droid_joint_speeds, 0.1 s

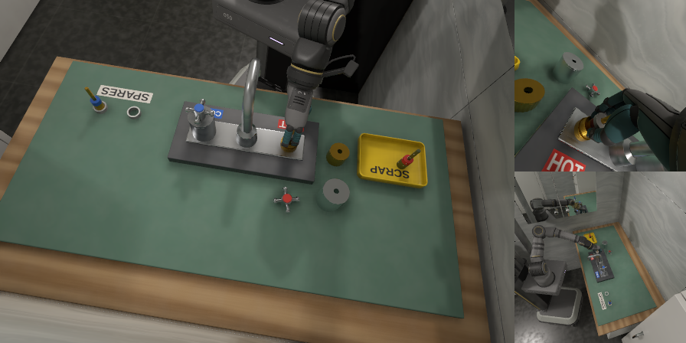R joints 75 -58 101 112 79 32 -23, 438 297 79, 4 1 -100, 97 23 4, 16, tips 12 23 104, 20 51 105, 4 52 105. Torso joints 482. Base. Camera 752 372 616, -35 -16 -92, -53 85 5

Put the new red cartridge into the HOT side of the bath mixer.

[-0.11, 0.01, -0.24, -0.03, -0.24, 0.17, 0.24, 0.76, 0.000, -0.013, 0.001, 0.002, 0.022, 0.000, 0.000, 0.023, 0.000, 0.000, 0.000, 0.000, 0.00]
